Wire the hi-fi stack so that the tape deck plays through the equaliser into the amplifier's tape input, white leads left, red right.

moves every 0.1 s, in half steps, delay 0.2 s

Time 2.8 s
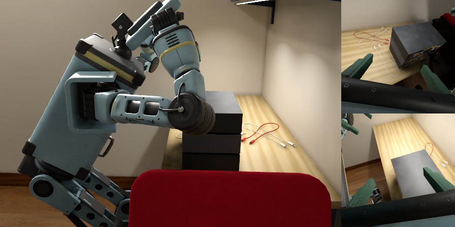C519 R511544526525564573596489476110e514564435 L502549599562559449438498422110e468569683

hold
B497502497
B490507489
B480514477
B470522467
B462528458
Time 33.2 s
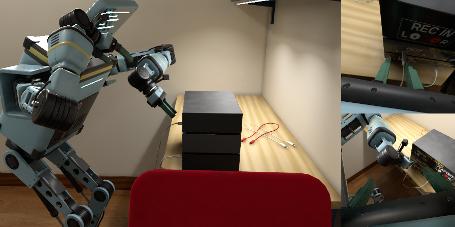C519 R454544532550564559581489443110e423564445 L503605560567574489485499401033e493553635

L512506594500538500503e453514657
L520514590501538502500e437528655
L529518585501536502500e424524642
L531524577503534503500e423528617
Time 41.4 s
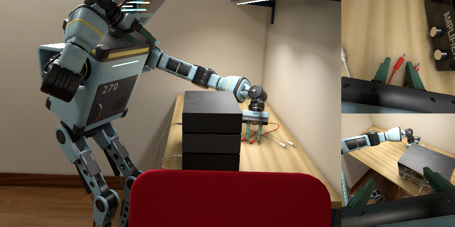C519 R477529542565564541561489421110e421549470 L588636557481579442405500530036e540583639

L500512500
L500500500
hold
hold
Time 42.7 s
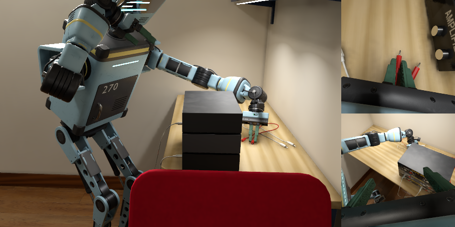C519 R477529542565564541561489421110e421549470 L588636557481579442405500530011e540583639

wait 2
L499492503
L500482504
L499464510
L497448514500498500500
L488434522500492500500
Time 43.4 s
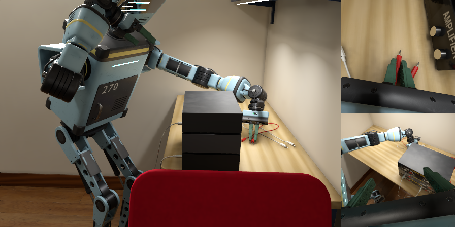C519 R477529542565564541561489421110e421549470 L588635557482579442405500530010e541583640

L476430526500484500500
L463432532502478499500
L454434536504472500500
L446432538506468501500
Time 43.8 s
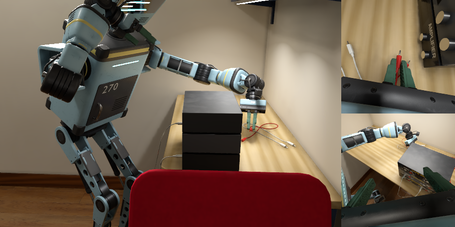C519 R477529542565564541561489421110e421549470 L586623561484580441403500526010e543580653

L442430539504466502500
L441426541504466502500
L442426543506464501500
L440432540506464501500
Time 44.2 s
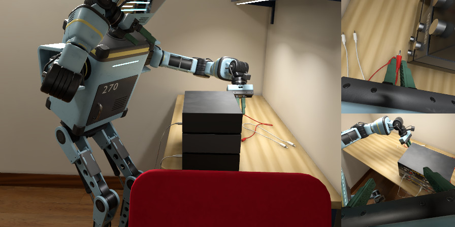C519 R477529542565564541561489421110e421549470 L576609569498581442400500504010e543576671

L438438536506464501500
L431452529507464503500
L424470519507466503500
L414494506508466505500
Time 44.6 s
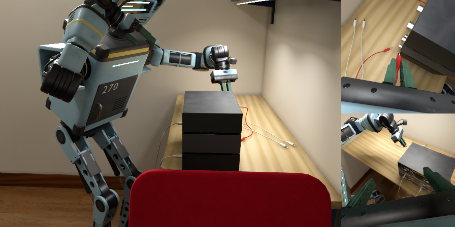C519 R477529542565564541561489421110e421549470 L562592579515584447403500474010e542569681

L406510497506466506500
L401518493506466506500
L401520493508466505500e516506424
L400522491506466506500e514504409
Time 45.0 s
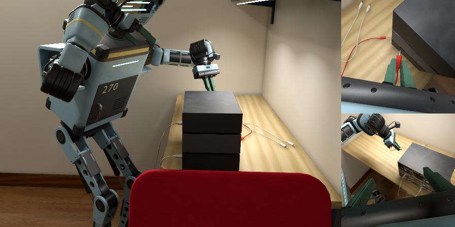C519 R477529542565564541561489421110e421549470 L543589581525586456413500450010e543567677

L400522491506466506500e513488400
L404522486503466505500e510466395
L410518481502466503500e506448388
L423520468499466503500e493446382
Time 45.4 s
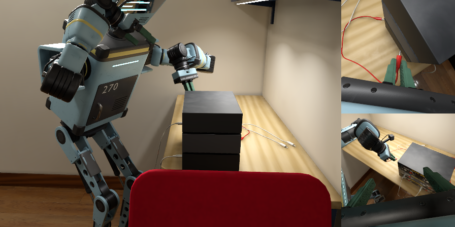C519 R477529542565564541561489421110e421549470 L521594580532589467429500430010e546568659

L438520454496466500500e481452382
L453518440491466496500e471454386
L462518432489468493500e463452391
L465516428489468490500e451450391
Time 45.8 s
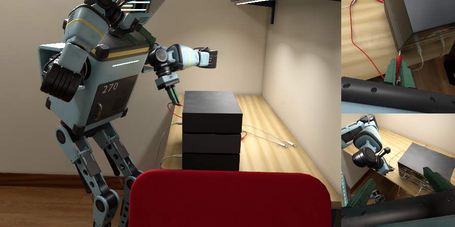C519 R477529542565564541561489421110e420549470 L505599573538589476449499414010e545557634

L467514428489468490500e441454398
L468518430491468489500e433456403
L472518433491470489500e426460412
L482522445492474491500e440482434
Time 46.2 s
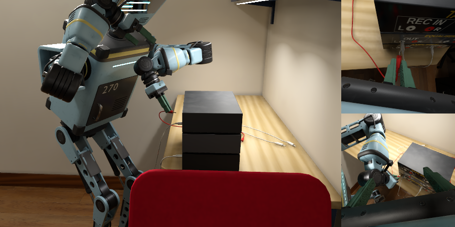C519 R477529542565564541561489421110e421549470 L497602558550584480471494404010e534547610

L496528460496480493500e463504459
L511530476498490497500
L519530488
L518526496
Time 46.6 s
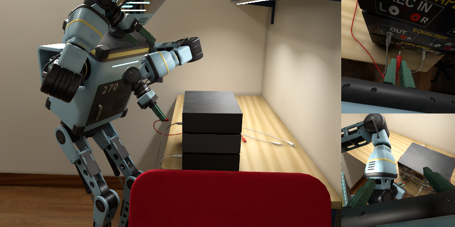C519 R477529542565564541561489421110e421549470 L493608546559579487490491401010e521542595

L513516499500500500500
L507506500
hold
hold
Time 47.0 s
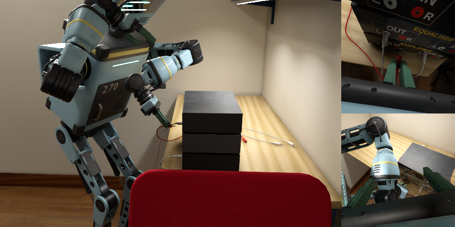C519 R477529542565564541561489421110e421549470 L496613544560579488492491401010e522545595

L504500500
L511502498499498498500
L520502497
L527500498500498500500
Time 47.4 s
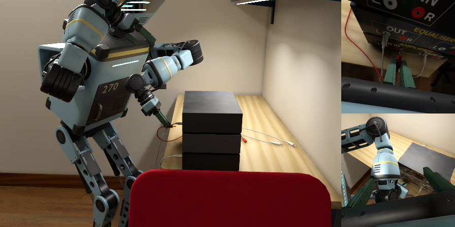C519 R477529542565564541561489421110e421549470 L497613544560579488492491401010e522545596

L527500498
L525500499
L521500499
L518500498
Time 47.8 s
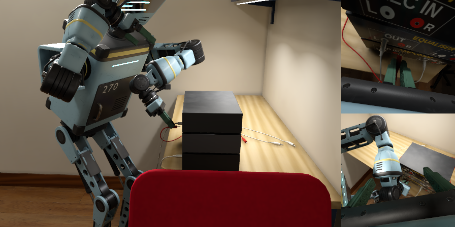C519 R477529542565564541561489421110e421549470 L502613544561579488493491401010e524545598

L513500499
L509500499
hold
hold
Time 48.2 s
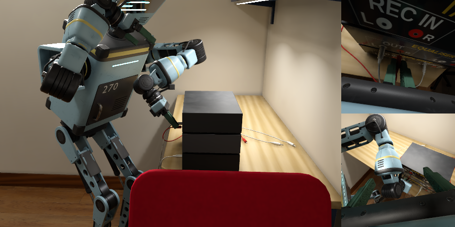C519 R477529542565564541561489421110e420549470 L506613543560579488493491401010e526545600

L509500499
L514500500
L519500500
L519500500
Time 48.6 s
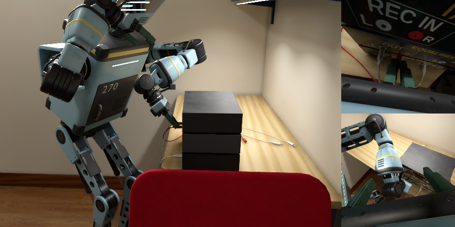C519 R477529542565564541561489421110e420549470 L506613543560579488493491401010e526545600

L521500499
L522500501
hold
hold
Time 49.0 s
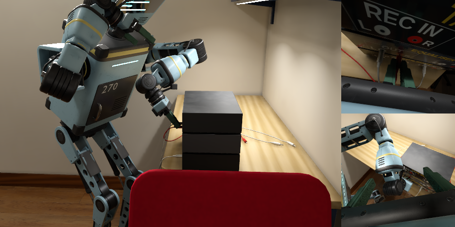C519 R476529542565564541561489421110e420549470 L508613543559580488492491401010e528545601

hold
L506500501
L500500500
L497500499
hold
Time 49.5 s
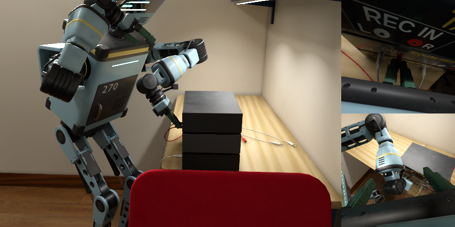C519 R477529542565564541561489421110e421549470 L509613543560579488492490401010e528545602

hold
L498500501500500500515
hold
hold
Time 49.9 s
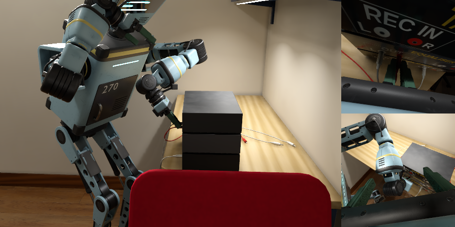C519 R477529542565564541561489421110e421549470 L509613543561579488493491401010e527545601

hold
hold
L496494500
L488488500
L478478502
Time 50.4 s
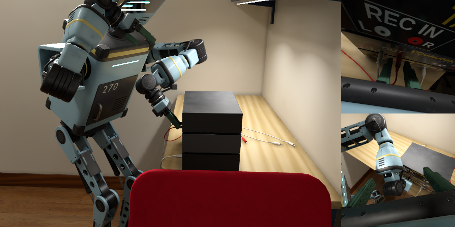C519 R477529542565564541561489421110e420549470 L508613543560579488493491401025e527545601

L471468506500502500500
L474464519501510502500
L481466530503516505504e516466525
L492470545505524508500e526468542
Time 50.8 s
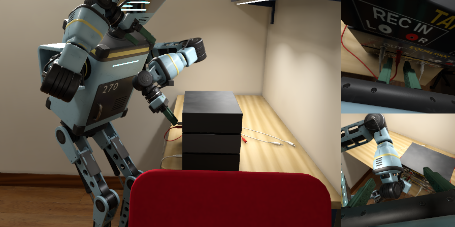C519 R477529542565564541561489421110e421549470 L504609544560579488492491401025e526543600

L502474553507530507505
L508478559508534509500
L510478562508534509504
L510478562510534508500
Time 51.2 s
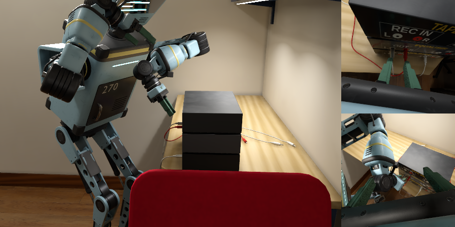C519 R477529542565564541561489421110e421549470 L502602553554582480476493403029e532536609

L510480562510534508500
L514478560510536508500
L517480558510536505500e522484599
L532488548508534502500
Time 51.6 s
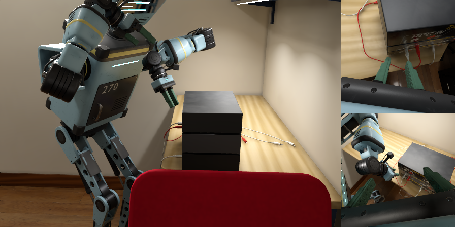C519 R477529542565564541561489421110e421549470 L504597566543586473451497413033e540533628

L551496537504534500503
L573506523499536498500
L591512514495536496500
L600514506494536494500e494534615
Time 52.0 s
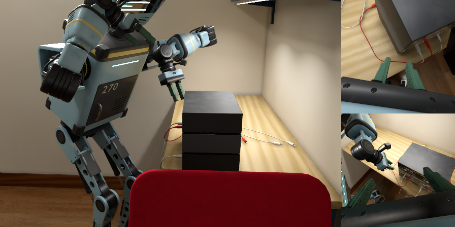C519 R477529542565564541561489421110e420549470 L510594576534589469433500426035e545533651

L601514503494538494500e485530594
L601514503494538494500e484526583
L593514506492534495500
L561508504495522496500
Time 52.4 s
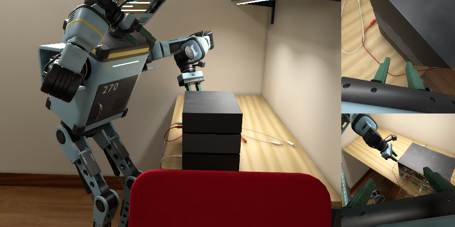C519 R477529542565564541561489421110e421550470 L529596578526587457415500447036e544540675

hold
hold
L497500499500500500500
L500500500
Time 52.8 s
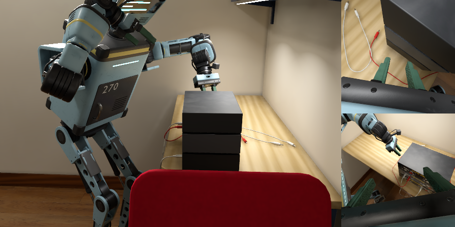C519 R477529542565564541561489421110e421549470 L545599579519584450406500465036e542544683

hold
L501500502
L506498506
L516494514
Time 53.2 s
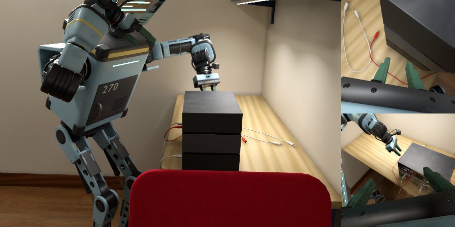C519 R477529542565564541561489421110e421549470 L545599579519584449406500465036e542544684

L534490528497498499500
L550486542
L562484551497498499500
L570484555497496499500
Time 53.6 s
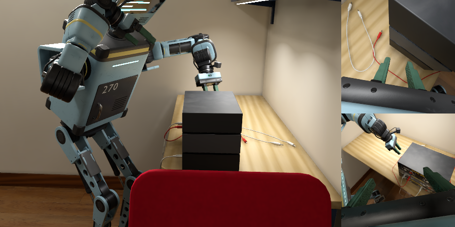C519 R477529542565564541561489421110e421549470 L549597582520584449406500465036e540544688

L563502552498490501500e482506539
L554526544501484502500e485506526
L542554533503478501500
L530576526506472501500
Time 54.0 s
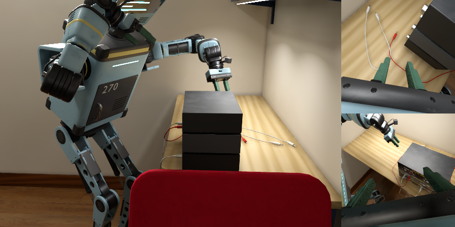C519 R477529542565564541561489421110e421549470 L561595592521583448407500462036e535546698

L522580520506472501500
L517572516504476502500
L512552511504482502500
L506530506501488502500
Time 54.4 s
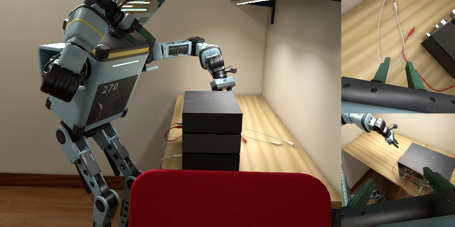C519 R477529542565564541561489421110e421549470 L570608599528584454415500447036e535550698

L503514501500494500500
hold
hold
hold
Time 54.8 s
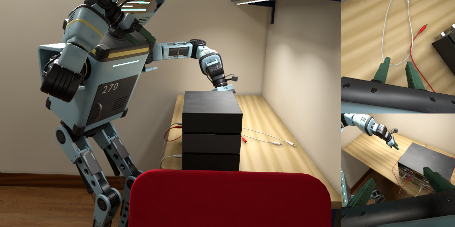C519 R477529542565564541561489421110e421549470 L572618601532586460422499437036e536553696

B499498500
B496493500
B492487499
B488480499
B484474499
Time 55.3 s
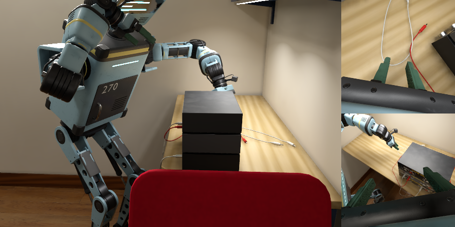C519 R476529542565564541561489421110e419549469 L571618601532586460422499437036e535553696

B482469499
B481467499
L498500501 B481467499
B481468498
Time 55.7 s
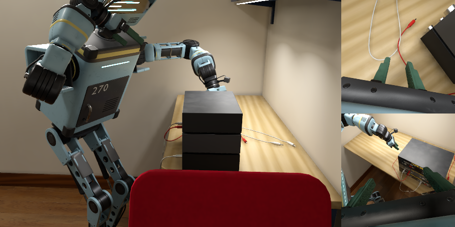C519 R467529537565564541561489421110e408549464 L562618596532586460422500437036e524553690

B482471498
B485475499
B489481500
B493487500
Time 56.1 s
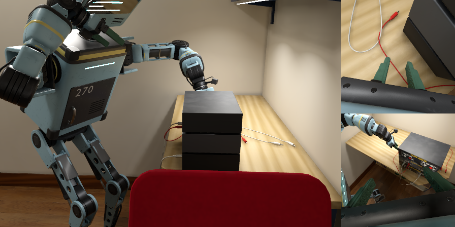C519 R451529529565564541560489421110e393549457 L547618588532586459422500438036e510553683

hold
hold
hold
hold
